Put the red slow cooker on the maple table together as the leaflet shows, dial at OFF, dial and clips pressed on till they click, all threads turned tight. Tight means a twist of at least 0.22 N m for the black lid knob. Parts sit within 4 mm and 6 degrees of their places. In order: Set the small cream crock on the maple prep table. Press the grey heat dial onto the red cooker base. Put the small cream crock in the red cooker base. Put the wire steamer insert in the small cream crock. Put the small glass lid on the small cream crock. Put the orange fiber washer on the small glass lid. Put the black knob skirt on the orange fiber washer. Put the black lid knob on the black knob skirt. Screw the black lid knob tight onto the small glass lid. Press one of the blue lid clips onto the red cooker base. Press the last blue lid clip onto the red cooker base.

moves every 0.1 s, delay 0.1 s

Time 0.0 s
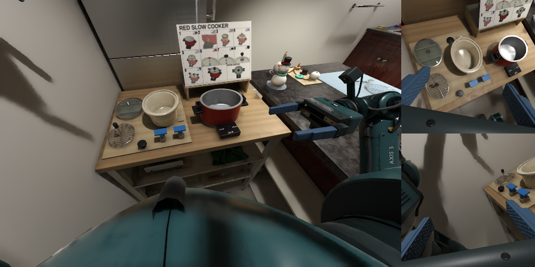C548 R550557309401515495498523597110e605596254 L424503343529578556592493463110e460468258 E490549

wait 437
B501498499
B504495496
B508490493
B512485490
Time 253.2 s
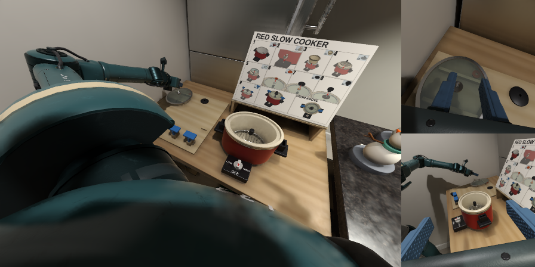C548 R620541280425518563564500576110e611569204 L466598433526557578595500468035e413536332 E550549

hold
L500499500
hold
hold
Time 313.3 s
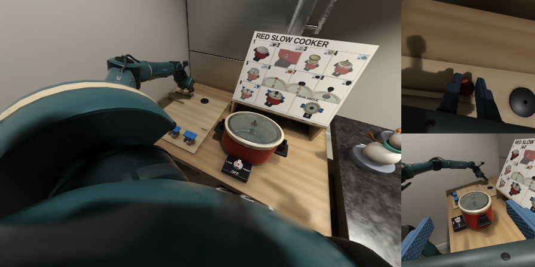C548 R620540280425517563564500577110e611569204 L487610441531582549584501446022e437542348 E550549

L522467463
L522467463
L522467463
L521468463
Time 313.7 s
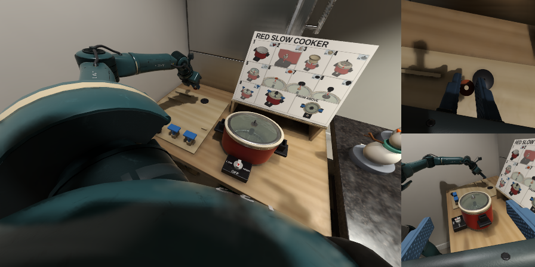C548 R620540280425517563564500577110e611569204 L496596425531582549584501446022e427538343 E550549

L522468462
L523470460
L524474459
L524480458
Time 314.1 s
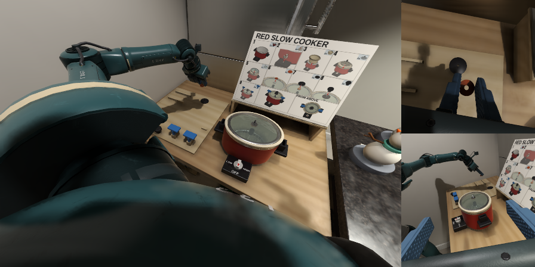C548 R620540280425517563564500577110e611569204 L505582408531582549584501446022e424537342 E550549

L526485456
L527491454
L527496453
L527500453
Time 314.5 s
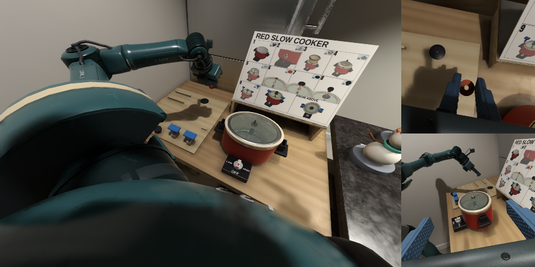C548 R620540280425517563564500577110e611569204 L517577388531582549584501446022e428537344 E550549

Re500499500 L527500453e521496511
L526500453
L526500453
L526501453
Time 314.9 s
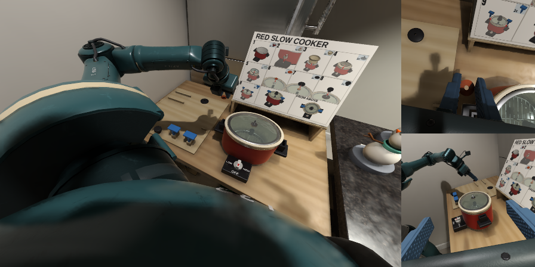C548 R620541280425518563564500577110e611569204 L528577368531582549584501446022e439536349 E550549

L527500453
L527500453e547496512
L526501454e551496509
L525500456e553496505
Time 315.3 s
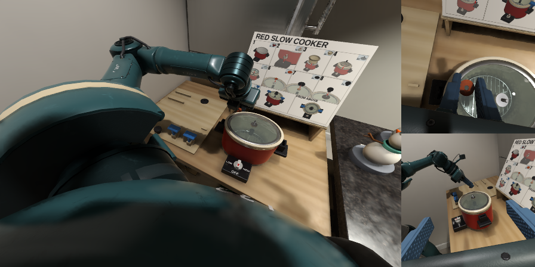C548 R620541280425518563564500577110e611569204 L540577347531582549584501446022e459535355 E550549

L521500462
L513500477
hold
hold
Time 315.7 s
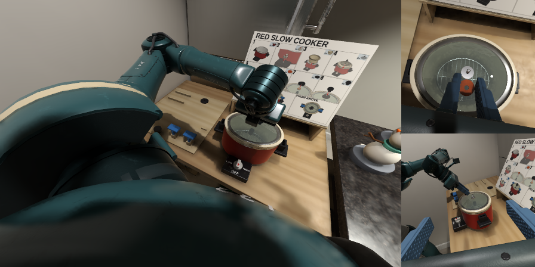C548 R620540280425517563564500577110e611569204 L548577334531582549584501446022e472534355 E550549

hold
L500500500
hold
hold
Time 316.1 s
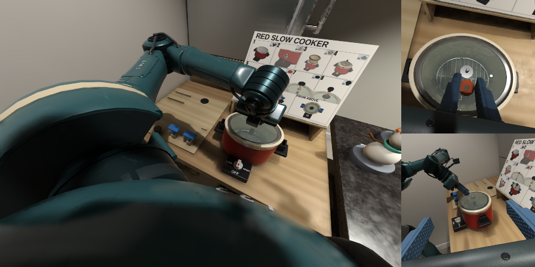C548 R620540280425517563564500576110e611569204 L548577334531582548584500446022e472534355 E550549

hold
hold
hold
hold
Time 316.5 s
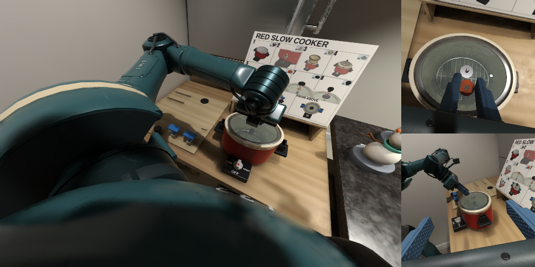C548 R620540280425517563564500576110e611569204 L548577334531582548584500446022e472534355 E550549

hold
hold
hold
hold
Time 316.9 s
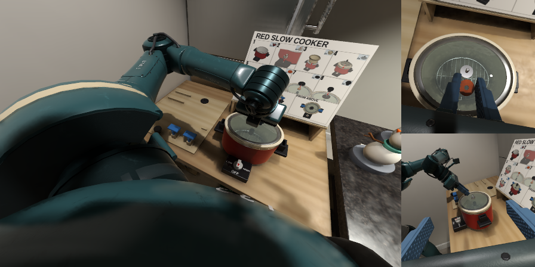C548 R620540280425517563564500576110e611569204 L548577334531582548584500446022e472534355 E550549

hold
hold
hold
hold
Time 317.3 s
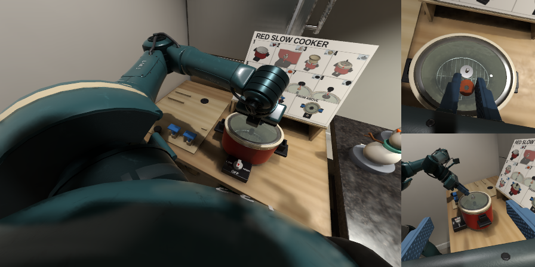C548 R620540280425517563564500576110e611569204 L548577334531582548584500446022e472534355 E550549

hold
hold
L504501507
L508502513
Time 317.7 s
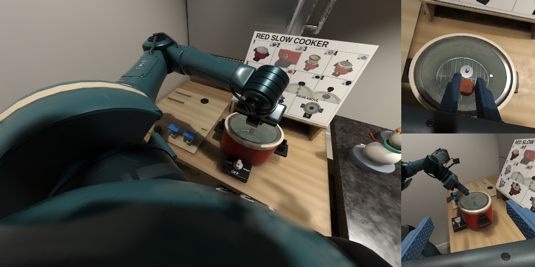C548 R620540280425517563564500576110e611569204 L548577334531582548584500446022e472534355 E550549

L509502516
L508502514
L505501508
hold
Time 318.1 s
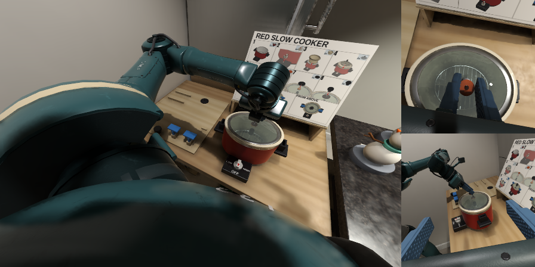C548 R620540280425518563564500576110e611569204 L551578341531582548584500446022e471535355 E550549

hold
hold
hold
hold
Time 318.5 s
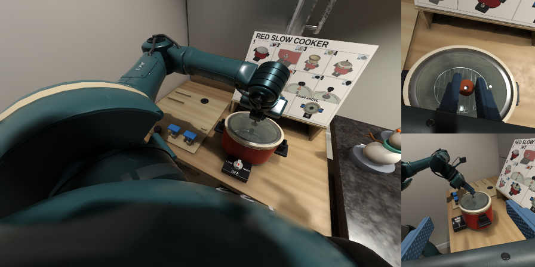C548 R620540280425517563564500576110e611569204 L551578341531582548584500446022e471535355 E550549

hold
hold
hold
hold
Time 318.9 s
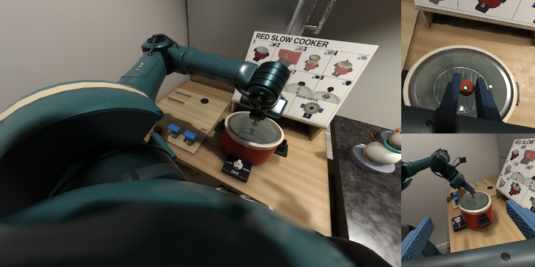C548 R620540280425517563564500576110e611569204 L551578341531582548584500446022e471535355 E550549

hold
hold
hold
hold
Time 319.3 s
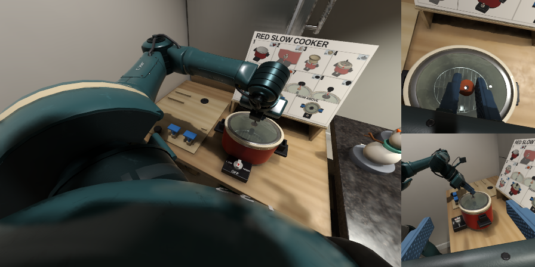C548 R620540280425517563564500576110e611569204 L551578341531582548584500446022e471535355 E550549

hold
hold
hold
hold
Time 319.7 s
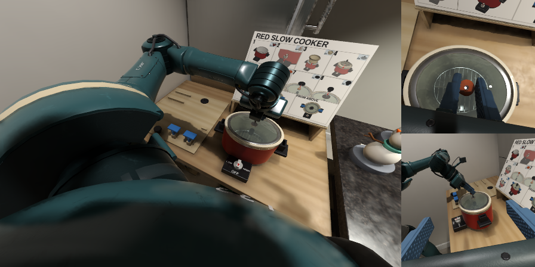C548 R620540280425517563564500576110e611569204 L551578341531582548584500446022e471535355 E550549

hold
hold
hold
L500501501
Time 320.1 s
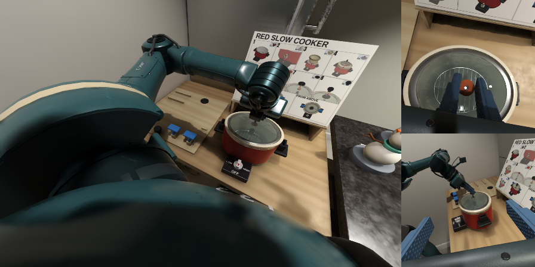C548 R620540280425517563564500576110e611569204 L551578341531582548584500446022e471535355 E550549

L500502501
L500505500
L500506500
L500506500
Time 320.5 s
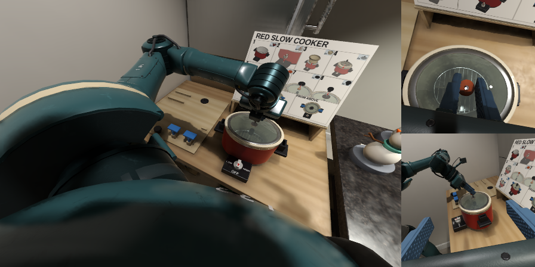C548 R620540280425517563564500576110e611569204 L551579341531582548584501446022e471536355 E550549

L500506500
L500505500
hold
hold
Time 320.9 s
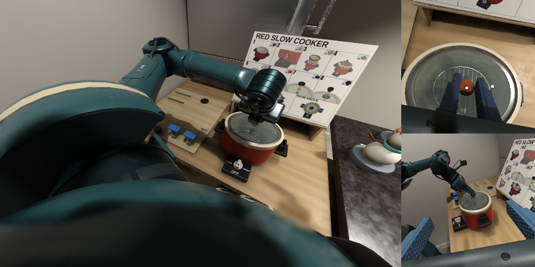C548 R620540280425517563564500576110e611569204 L552581341531582548584501446022e471537355 E550549

hold
hold
hold
hold
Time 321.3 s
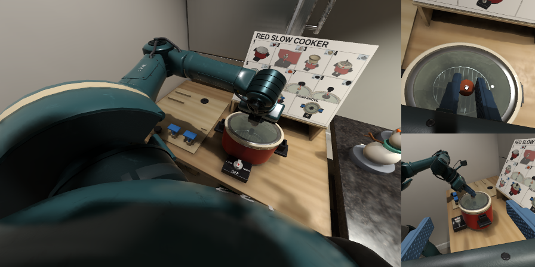C548 R620540280425517563564500576110e611569204 L551581341531582548584500446022e471537355 E550549

hold
hold
hold
hold
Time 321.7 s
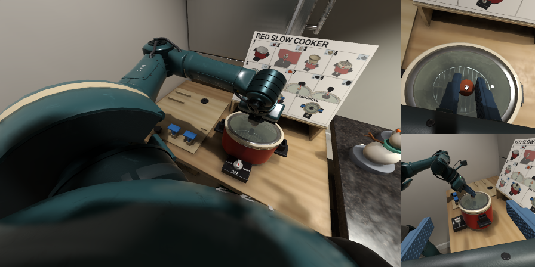C548 R620540280425517563564500576110e611569204 L551581341531582548584500446022e471537355 E550549

hold
hold
hold
hold
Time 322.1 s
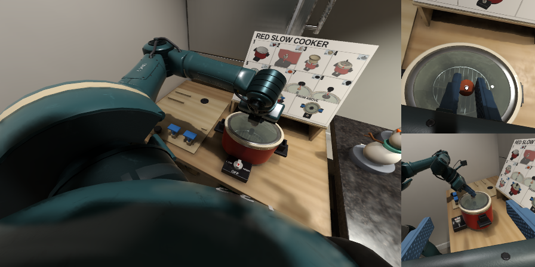C548 R620540280425517563564500576110e611569204 L551581341531582548584500446022e471537355 E550549

hold
hold
hold
hold
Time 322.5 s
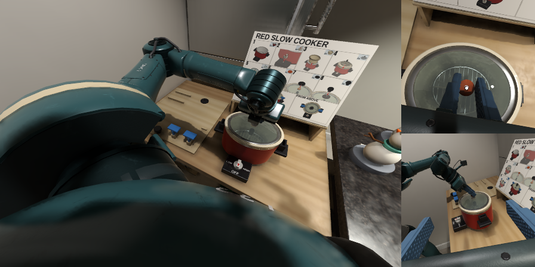C548 R620540280425517563564500576110e611569204 L551581341531582548584500446022e471537355 E550549

hold
hold
hold
hold
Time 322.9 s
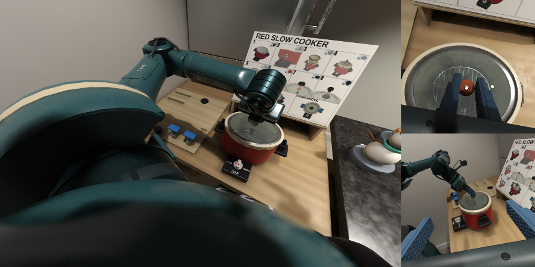C548 R620540280425517563564500576110e611569204 L551581341531582548584500446022e471537355 E550549

hold
hold
hold
hold
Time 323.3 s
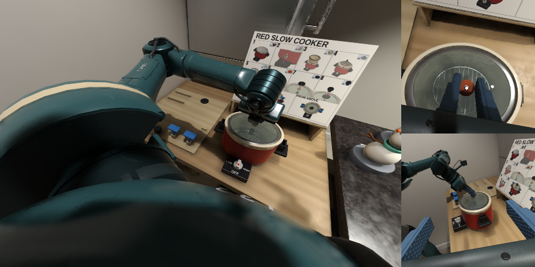C548 R620540280425517563564500576110e611569204 L551581341531582548584500446022e471537355 E550549

hold
hold
hold
hold
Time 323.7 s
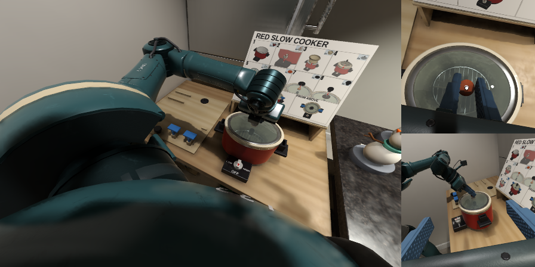C548 R620540280425517563564500576110e611569204 L551581341531582548584500446022e471537355 E550549

hold
hold
hold
hold
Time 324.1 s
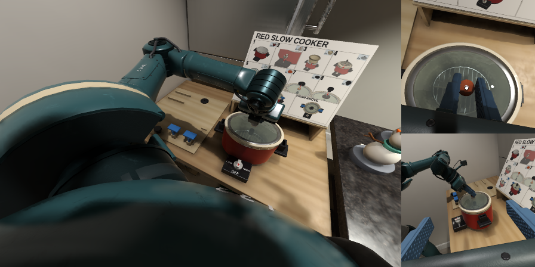C548 R620540280425517563564500576110e611569204 L551581341531582548584500446022e471537355 E550549

hold
hold
hold
hold
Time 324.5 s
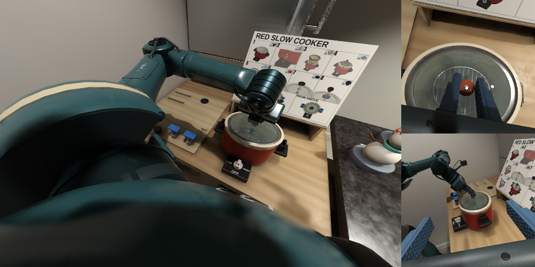C548 R620540280425517563564500576110e611569204 L551581341531582548584500446022e471537355 E550549

hold
hold
hold
hold
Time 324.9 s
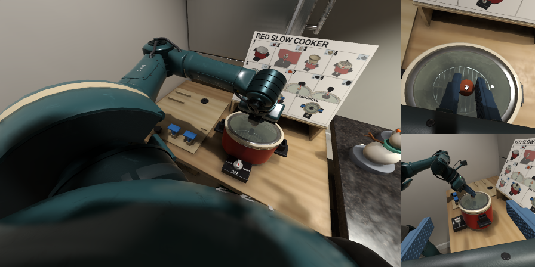C548 R620540280425517563564500576110e611569204 L551581341531582548584500446022e471537355 E550549

hold
hold
hold
hold
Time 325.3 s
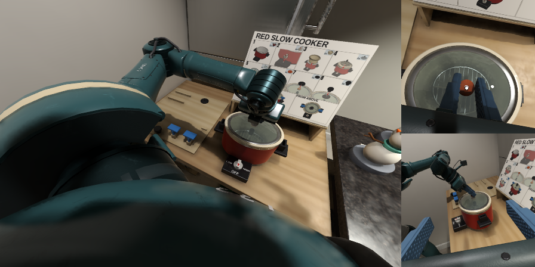C548 R620540280425517563564500576110e611569204 L551581341531582548584500446022e471537355 E550549

hold
hold
hold
hold
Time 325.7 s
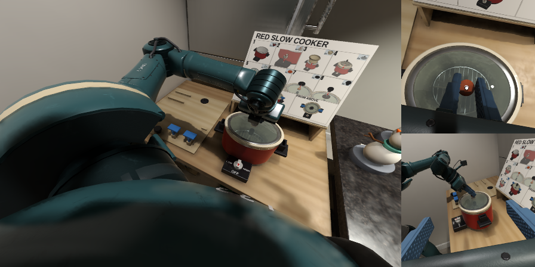C548 R620540280425517563564500576110e611569204 L551581341531582548584500446022e471537355 E550549

hold
hold
hold
hold
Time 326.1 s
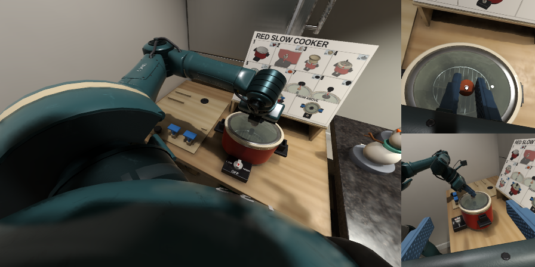C548 R620540280425517563564500576110e611569204 L551581341531582548584500446022e471537355 E550549

hold
hold
hold
hold
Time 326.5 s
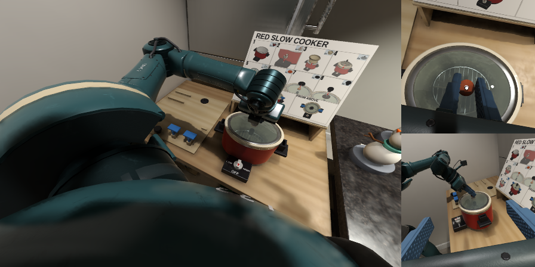C548 R620540280425517563564500576110e611569204 L551581341531582548584500446022e471537355 E550549

hold
hold
hold
hold
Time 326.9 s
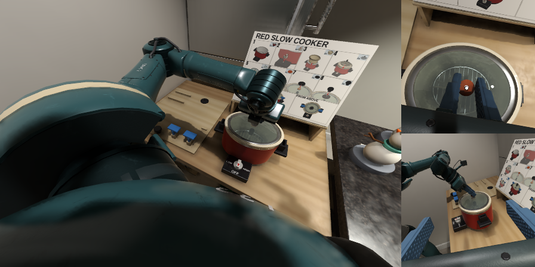C548 R620540280425517563564500576110e611569204 L551581341531582548584500446022e471537355 E550549

hold
hold
hold
hold
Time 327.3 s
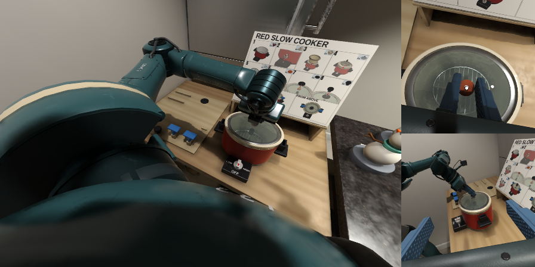C548 R620540280425517563564500576110e611569204 L551581341531582548584500446022e471537355 E550549

hold
hold
hold
hold
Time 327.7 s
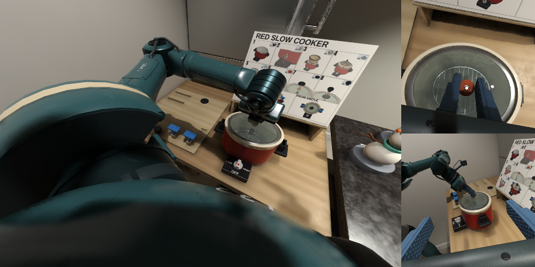C548 R620540280425517563564500576110e611569204 L551581341531582548584500446022e471537355 E550549

hold
hold
hold
hold
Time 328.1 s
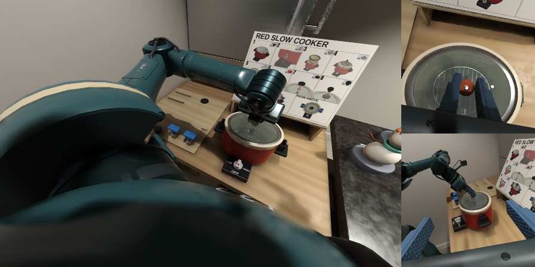C548 R620540280425517563564500576110e611569204 L551581341531582548584500446022e471537355 E550549

hold
hold
hold
hold
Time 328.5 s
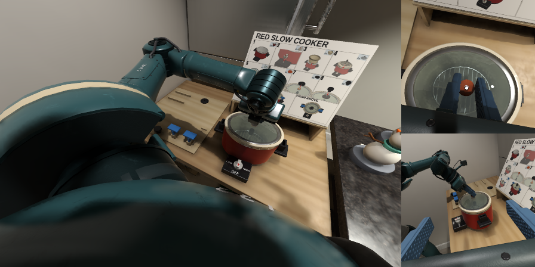C548 R620540280425517563564500576110e611569204 L551581341531582548584500446022e471537355 E550549

hold
hold
hold
hold
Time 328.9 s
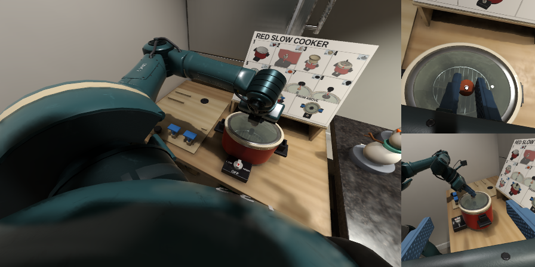C548 R620540280425517563564500576110e611569204 L551581341531582548584500446022e471537355 E550549

L500503500
L500505500
L500507500
L500506500500500500516
